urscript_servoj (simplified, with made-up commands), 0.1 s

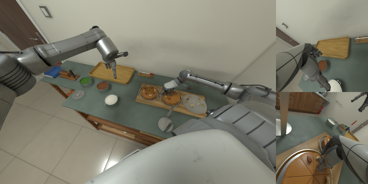R joints -5 72 -11 108 98 -57 -58, 440 -474 865, 0 0 -100, 41 91 0, 5, tips 17 35 122, 18 66 124, 7 47 80, -11 43 71. L joints 90 20 -71 76 -125 81 -104, 663 -122 1090, 0 0 -100, -100 0 0, 104, tips 9 10 133, 25 -112 135, 7 -113 135, -11 -113 131. Torso joints 811. Base. Camera 123 -39 1504, 56 -29 -78, -46 -89 0
right: servoj([-0.0900, 1.2505, -0.1996, 1.8808, 1.7187, -1.0015, -1.0187])
right: rq_move(242)
right: set_thumb([0.017, 0.035, 0.122])
right: set_index([0.018, 0.066, 0.124])
right: set_middle([0.007, 0.047, 0.080])
right: set_ring([-0.011, 0.043, 0.071])
left: servoj([1.5668, 0.3513, -1.2445, 1.3283, -2.1900, 1.4190, -1.8230])
left: rq_move(0)
left: set_thumb([0.009, 0.010, 0.133])
left: set_index([0.025, -0.112, 0.135])
left: set_middle([0.007, -0.113, 0.135])
left: set_ring([-0.011, -0.113, 0.131])
set_torso([0.811])
set_base([0.000, 0.000, 0.0000])

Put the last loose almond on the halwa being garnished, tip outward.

right: servoj([-0.0690, 1.2723, -0.1793, 1.8384, 1.8130, -1.1125, -1.1842])
right: rq_move(236)
right: set_thumb([0.017, 0.034, 0.122])
right: set_index([0.018, 0.068, 0.124])
right: set_middle([0.007, 0.048, 0.079])
set_base([0.000, 0.000, 0.0004])
